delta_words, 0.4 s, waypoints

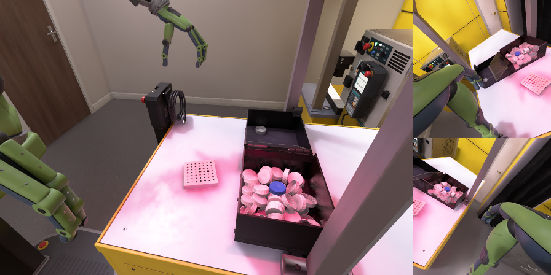R -214 190 130, 0 100 0, 98 0 -21, 118, tips 15 -28 141, 23 110 144, 6 110 144. L -86 186 666, 0 100 0, -98 0 19, 95, tips 15 16 145, 23 -95 144, 6 -95 144. Camera 468, -2 59 81, 100 4 0

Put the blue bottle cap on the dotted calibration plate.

R right 0 L right 67 down 30 near 91 ccw 11 tipright 2 close 29t500488500i500520500m500520500
